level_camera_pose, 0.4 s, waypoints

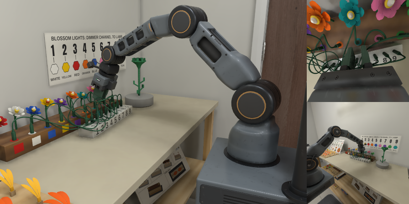R -223 260 1080, -37 91 17, 44 1 90, 20. Base. Camera 366, 0 25 97, 100 0 0
R444565520463591517544501590020 B500500500

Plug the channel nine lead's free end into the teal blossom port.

R452540514462591518544501590020
